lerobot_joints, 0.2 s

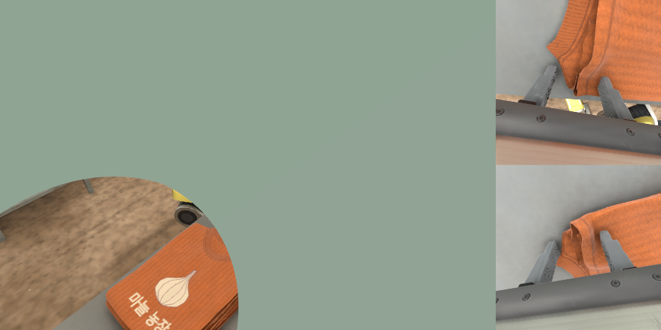R joints 112 14 -116 79 -64 84 91, 476 -77 24, -9 -13 -99, -56 -81 16, 60. L joints 107 29 -99 125 -74 73 58, 292 38 24, -9 -13 -99, -56 -81 15, 60. Torso joints 241. Base. Camera 311 -1092 750, -14 82 -56, 99 12 -8
{"right_j1.pos": 111.9, "right_j2.pos": 13.7, "right_j3.pos": -116.2, "right_j4.pos": 78.9, "right_j5.pos": -64.2, "right_j6.pos": 84.2, "right_j7.pos": 91.5, "right_grip.pos": 54, "left_j1.pos": 107.1, "left_j2.pos": 29.4, "left_j3.pos": -99.2, "left_j4.pos": 125.1, "left_j5.pos": -73.5, "left_j6.pos": 73.4, "left_j7.pos": 58.0, "left_grip.pos": 55, "t1.pos": 241.0, "forward.pos": 0.0, "left.pos": 0.0, "turn_left.pos": 0.0}

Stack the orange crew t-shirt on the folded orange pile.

{"right_j1.pos": 111.1, "right_j2.pos": 13.5, "right_j3.pos": -116.5, "right_j4.pos": 78.8, "right_j5.pos": -64.7, "right_j6.pos": 83.5, "right_j7.pos": 91.7, "right_grip.pos": 54, "left_j1.pos": 106.4, "left_j2.pos": 29.5, "left_j3.pos": -99.9, "left_j4.pos": 125.4, "left_j5.pos": -74.7, "left_j6.pos": 72.8, "left_j7.pos": 58.2, "left_grip.pos": 55, "t1.pos": 241.0, "forward.pos": 0.0, "left.pos": 0.0, "turn_left.pos": 0.0}
